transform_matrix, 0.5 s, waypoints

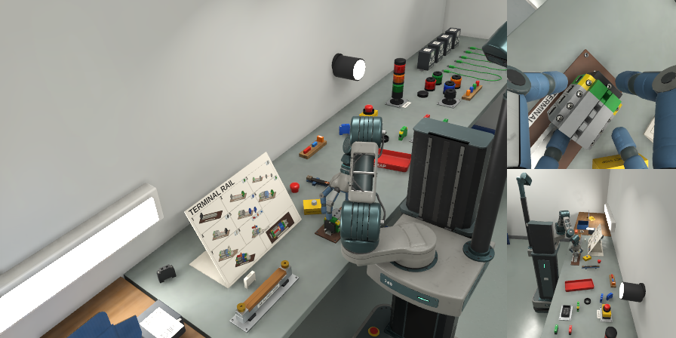R -25 -324 866, 50 0 -87, -1 -100 0, 76, tips 0 -47 157, 48 0 157, 0 48 157, -49 0 157. Base. Camera 1145 391 2015, -60 -57 -56, -63 77 -9
matrix: 0.867 -0.013 0.499 -0.025 -0.014 -1.000 -0.002 -0.324 0.498 -0.005 -0.867 0.866; gripper: 0.076; thumb: 0.000 -0.047 0.157; index: 0.048 0.000 0.157; middle: 0.000 0.048 0.157; ring: -0.049 0.000 0.157
base: 0.000 0.000 0.000

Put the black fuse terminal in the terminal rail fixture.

matrix: 0.881 0.005 0.474 -0.026 0.021 -0.999 -0.030 -0.335 0.473 0.036 -0.880 0.920; thumb: 0.000 -0.048 0.157; middle: 0.000 0.049 0.157; ring: -0.047 0.000 0.157
